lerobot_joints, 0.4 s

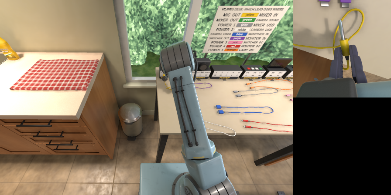R joints -19 49 -32 85 12 62 13, 652 -6 883, 2 -3 -100, -77 -64 0, 12. Torso joints 483. Base. Head 0 49. Camera 18 184 1468, 66 0 -75, 0 -100 0
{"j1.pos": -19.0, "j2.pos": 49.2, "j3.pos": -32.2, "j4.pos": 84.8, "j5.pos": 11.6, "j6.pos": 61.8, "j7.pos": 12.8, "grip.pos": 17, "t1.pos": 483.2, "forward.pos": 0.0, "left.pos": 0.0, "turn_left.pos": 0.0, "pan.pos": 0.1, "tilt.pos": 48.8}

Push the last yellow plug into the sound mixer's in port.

{"j1.pos": -13.4, "j2.pos": 47.1, "j3.pos": -21.9, "j4.pos": 87.7, "j5.pos": 10.4, "j6.pos": 41.5, "j7.pos": -10.8, "grip.pos": 1, "t1.pos": 483.7, "forward.pos": 0.0, "left.pos": 0.0, "turn_left.pos": 0.0, "pan.pos": 0.0, "tilt.pos": 48.8}
